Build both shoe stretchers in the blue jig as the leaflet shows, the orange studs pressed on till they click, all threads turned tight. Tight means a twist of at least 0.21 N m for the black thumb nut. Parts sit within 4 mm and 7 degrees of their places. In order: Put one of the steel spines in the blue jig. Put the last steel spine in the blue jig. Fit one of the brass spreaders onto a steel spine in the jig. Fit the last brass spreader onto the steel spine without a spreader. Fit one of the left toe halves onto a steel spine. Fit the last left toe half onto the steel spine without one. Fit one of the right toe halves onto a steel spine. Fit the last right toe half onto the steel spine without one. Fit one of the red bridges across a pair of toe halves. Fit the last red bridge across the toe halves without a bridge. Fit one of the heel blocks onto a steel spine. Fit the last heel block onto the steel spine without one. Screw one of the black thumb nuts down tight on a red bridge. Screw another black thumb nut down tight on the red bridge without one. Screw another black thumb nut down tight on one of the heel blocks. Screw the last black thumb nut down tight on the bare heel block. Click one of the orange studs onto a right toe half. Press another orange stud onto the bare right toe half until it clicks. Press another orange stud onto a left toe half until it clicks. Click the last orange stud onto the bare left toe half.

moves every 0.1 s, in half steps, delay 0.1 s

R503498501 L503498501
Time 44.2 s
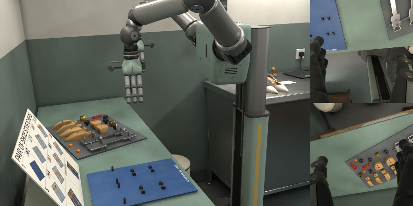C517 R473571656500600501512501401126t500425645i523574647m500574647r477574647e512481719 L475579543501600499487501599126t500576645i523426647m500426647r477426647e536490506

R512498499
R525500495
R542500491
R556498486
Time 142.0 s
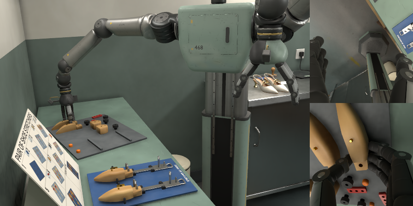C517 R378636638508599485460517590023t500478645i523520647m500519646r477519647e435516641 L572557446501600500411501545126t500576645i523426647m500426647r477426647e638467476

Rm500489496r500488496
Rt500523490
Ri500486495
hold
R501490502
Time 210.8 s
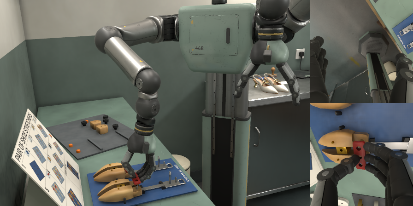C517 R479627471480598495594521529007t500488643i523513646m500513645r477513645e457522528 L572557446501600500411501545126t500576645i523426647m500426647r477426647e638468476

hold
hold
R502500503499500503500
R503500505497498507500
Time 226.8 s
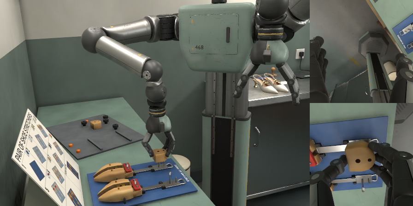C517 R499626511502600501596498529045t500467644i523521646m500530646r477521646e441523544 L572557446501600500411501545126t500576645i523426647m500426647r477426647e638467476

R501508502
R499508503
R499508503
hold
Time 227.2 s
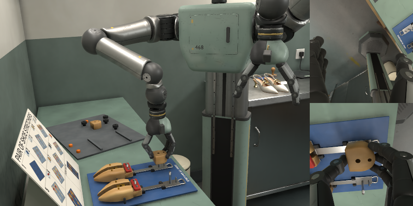C517 R499628510502600501596498529045t500467644i523520646m500530646r477521646e441524544 L572557446501600500411501545126t500576645i523426647m500426647r477426647e638467476

R501502502
R501502502
hold
R499502503
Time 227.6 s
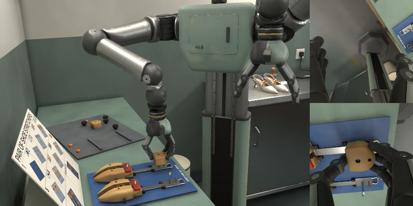C517 R499629510502600501596498529045t500467644i523520646m500530646r477521646e441525544 L572557446501600500411501545126t500576645i523426647m500426647r477426647e638467476

R499504503
R499506503
R499508503
R499510503
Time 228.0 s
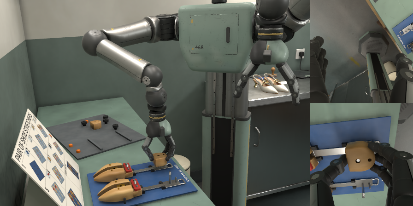C517 R499631510502600501596498529045t500467644i523520646m500530646r477521646e441526544 L572557446501600500411501545126t500576645i523426647m500426647r477426647e638467476

R501510504
R501510504
R499508503
R501504502
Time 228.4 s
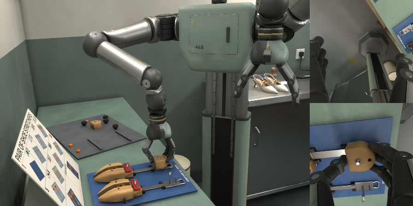C517 R499633511502600502596498529045t500467644i523520646m500530646r477521646e442528544 L572557446501600500411501545126t500576645i523426647m500426647r477426647e638467476

R501502502
hold
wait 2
Rt500514497i500492498m500492498r500493498
R499500503t500501500i500499500m500499500r500499500
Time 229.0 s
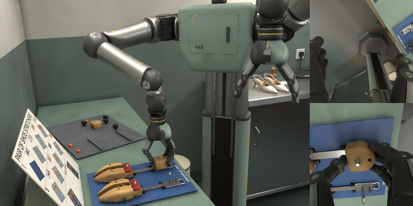C517 R499634511502600501596498529045t500467644i523521647m500531646r477521646e442528544 L572557446501600500411501545126t500576645i523426647m500426647r477426647e638467476

Rt500499500i500501500m500501500r500501500
R499498503
Rt500499500i500501500m500501500r500501500
R501494502i500501500m500501500r500501500
R501480502t500496500i500505500m500505500r500505500
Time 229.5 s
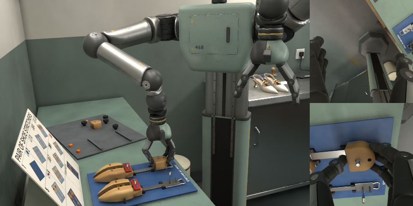C517 R499633511502600501596498529050t500465645i523523647m500532647r477523647e442528544 L572557446501600500411501545126t500576645i523426647m500426647r477426647e638467476

R499466503t500498500m500502500
R498458504t500495500i500509500m500505500r500509500
R496458508t500493500i500513500m500506500r500513500e495470503
R482462520500506500500t500494500
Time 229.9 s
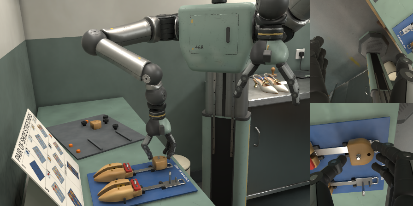C517 R498625511502600501596498529058t500461645i523531647m500537647r477531647e440522545 L572557446501600500411501545126t500576645i523426647m500426647r477426647e638467476

R463468535500512500500t500497500m500503500
R445476554500520500500m500501500
R431484566500524500500t500501500m500499500
R423492575501526502500
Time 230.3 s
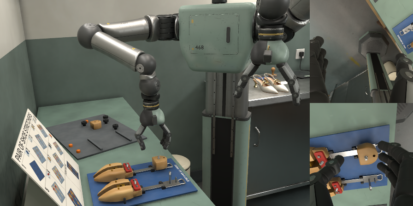C517 R489620519502600501598498518064t500458645i523538647m500540647r477538647e431519560 L572557446501600500411500545126t500576645i523426647m500426647r477426647e638467476

R422496578501528502500e458490609
R425496578500528500500t500501500
R425496578500528500500
R426498580501526502500
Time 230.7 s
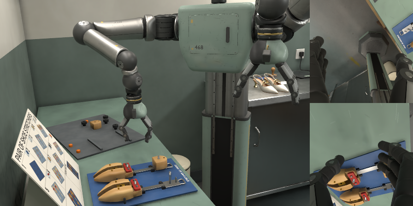C517 R472619536502600500600498497063t500458645i523538647m500539647r477539647e423518587 L572557446501600500411501545126t500576645i523426647m500426647r477426647e638467476

R427498584501528502500
R429496585501528502500
R432496585501528502500
R435496586501528502500
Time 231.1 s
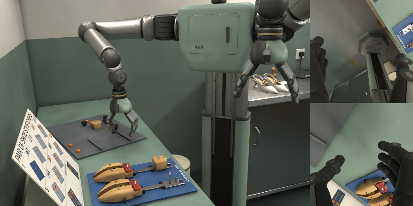C517 R456619554501600501597499476063t500459645i523538647m500539647r477539647e425519617 L572557446501600500411501545126t500576645i523426647m500426647r477426647e638467476

R437498589501528502500
R440498589499528503500
R441496591499528503500e559512607
R445496593500528500500e559502593
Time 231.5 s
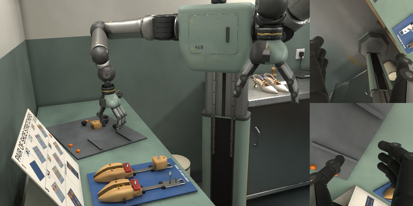C517 R442618573501600500590500456063t500459645i523538647m500539647r477539647e436520643 L572557446501600500411501545126t500576645i523426647m500426647r477426647e638467476

R448498594500528500500e556482578
R449498595501526502500
R449496595501528502500e553476560
R452496596501528502500e550472548 Le496498498
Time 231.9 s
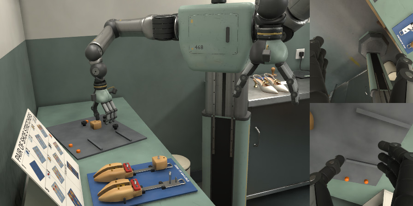C517 R429618596501600500577499436063t500459645i523538647m500539647r477539647e449516660 L572557446501600500411501545126t500576645i523426647m500426647r477426647e638467475

R453498598501526502500
R455506597501526502500
R457514590501526502500
R468526573501520502500e520506515
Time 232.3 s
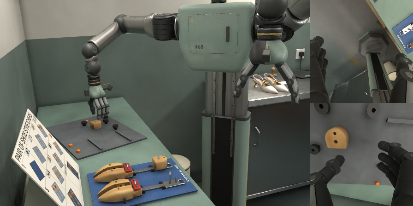C517 R420619615501600501564500423063t500459645i523538647m500539647r477539647e458512667 L572557446501600500411501545126t500576645i523426647m500426647r477426647e638467475

R480536552501514502500e506508505
R489538530501508502500e496508498
R495532513500504500500e492510496
R502518506e495508496
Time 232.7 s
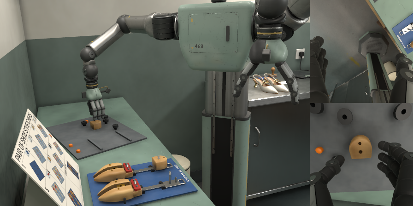C517 R416627625501600501557501418063t500459645i523538647m500539647r477539647e459515667 L572557446501600500411501545126t500576645i523426647m500426647r477426647e638468475

hold
hold
R503498501
hold
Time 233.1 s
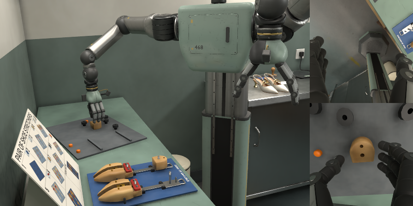C517 R416628625501600501557500418063t500459645i523538647m500539647r477539647e458514667 L572557446501600500411501545126t500576645i523426647m500426647r477426647e638467475

hold
hold
R503498498
hold
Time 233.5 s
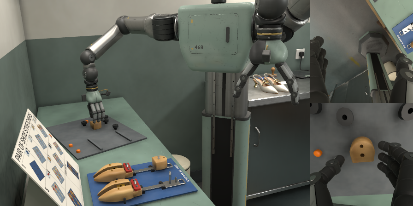C517 R415628625501600501557500418063t500459645i523538647m500539647r477539647e458515667 L572557446501600500411501545126t500576645i523426647m500426647r477426647e638467475

hold
hold
R506506501
R506514501499498503500
R503520501
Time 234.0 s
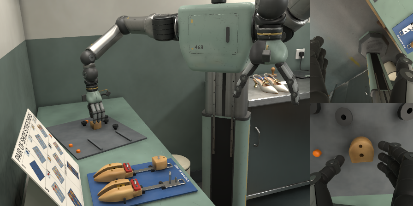C517 R416630624500600501557501418063t500459645i523538647m500539647r477539647e458515667 L572557446501600500411501545126t500576645i523426647m500426647r477426647e638467475

R503522501
R502518499
R503514501
hold
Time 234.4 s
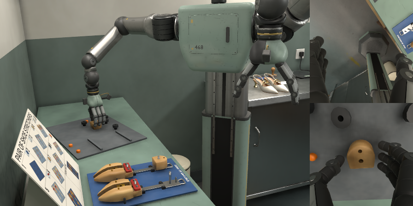C517 R416634624500600501557501418063t500459645i523538647m500539647r477539647e456516666 L572557446501600500411501545126t500576645i523426647m500426647r477426647e638467475

hold
hold
Rt500504500i500496500m500497500r500496500
Rt500505500i500495500m500495500r500495500
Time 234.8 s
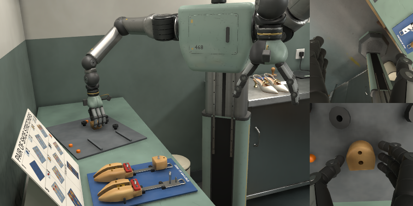C517 R416635624500600501557501418062t500459645i523538647m500539647r477538647e456516666 L572557446501600500411501545126t500576645i523426647m500426647r477426647e638467475

Rt500505500i500495500m500495500r500495500
Rt500505500i500495500m500495500r500495500
Rt500505500i500495500m500495500r500495500
Rt500505500i500495500m500495500r500495500
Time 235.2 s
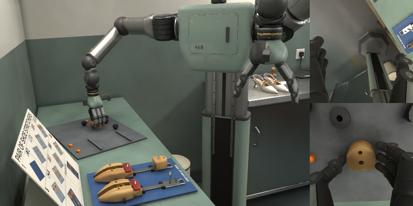C517 R416635624500600501557501418051t500464645i523532647m500533647r477533647e456516666 L572557446501600500411501545126t500576645i523426647m500426647r477426647e638467475

Rt500500501i500494500m500499500r500495500
Rt500499500i500494500r500500499
Ri500494500
Ri500494500r500501500
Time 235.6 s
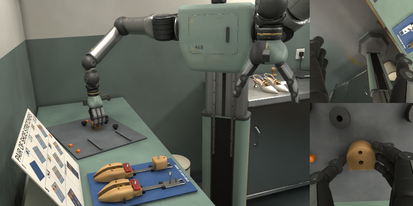C517 R416635624500600501557501418052t500463645i523526647m500533647r477531646e456516666 L572557446501600500411501545126t500576645i523426647m500426647r477426647e638467475

Ri500494500
Ri500499500
Rt500511498i500495498m500495499r500495499
Rt500522495i500491497m500489498r500490498
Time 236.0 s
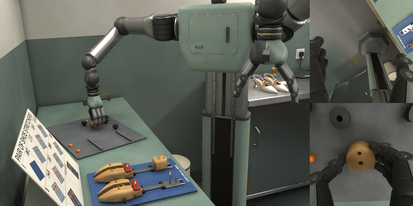C517 R416635624500600501557501418051t500464645i523523647m500532647r477532647e456516666 L572557446501600500411501545126t500576645i523426647m500426647r477426647e638467475

Rt500529492i500487496m500485497r500486497
Rt500526492i500488496r500486497
Rt500527491i500486495m500483496r500483496
hold
Ri500487496
R501498502
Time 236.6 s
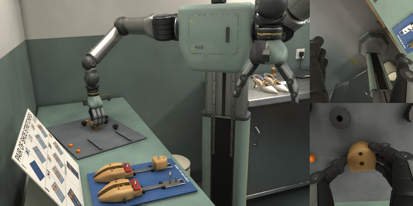C517 R416635624500600501557501418046t500467644i523521646m500531646r477531646e456516666 L572557446501600500411501545126t500576645i523426647m500426647r477426647e638467475

hold
R503490501
R503476501
R507466495
R512460482e509498506
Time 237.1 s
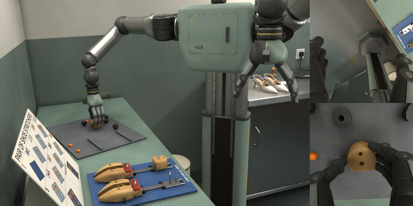C517 R416631624500600501557501418046t500467644i523521646m500531646r477531646e458514667 L572557446501600500411501545126t500576645i523426647m500426647r477426647e638467475

R523462463500502500500e505504504
R534466440500504500500
R543474425499506498500
R548482414499506498500
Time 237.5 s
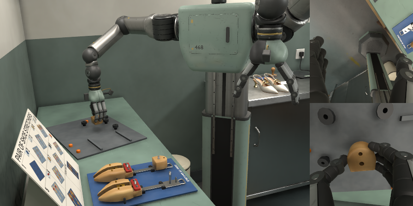C517 R423624612500600501555501417046t500467644i523521646m500531646r477531646e456515666 L572557446501600500411501545126t500576645i523426647m500426647r477426647e638468476

R553488408500506500500
R555490407500506500500e450514455
R556490408500506500500e445516448
R556490408499506498500
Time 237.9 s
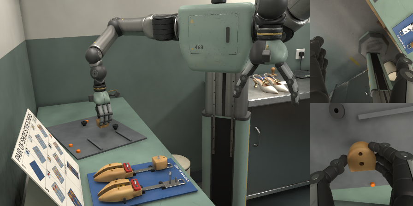C517 R434622592499600501551501414046t500467644i523521646m500531646r477531646e446517656 L572557446501600500411501545126t500576645i523426647m500426647r477426647e638467475

R554492409499506498500
R556492408500506500500
R557490410500506500500
R555490411499506498500
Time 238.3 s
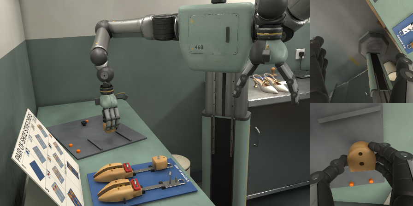C517 R445620572500600501548501412046t500467644i523521646m500531646r477531646e432519637 L572557446501600500411501545126t500576645i523426647m500426647r477426647e638467476

R558490412499506498500
R558492412500506500500
R559492413500506500500e470502371
R559490413498506501500
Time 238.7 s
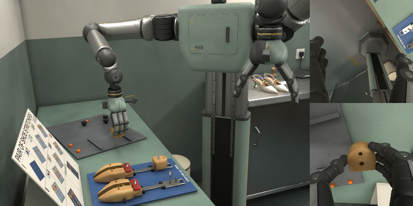C517 R457619552500600501544501410046t500467644i523521646m500531646r477531646e424521610 L572557446501600500411501545126t500576645i523426647m500426647r477426647e638467476

R559490413498506501500
R561492412499506498500e503490367
R561490415500506500500e513482367
R562488414498506501500e525474367
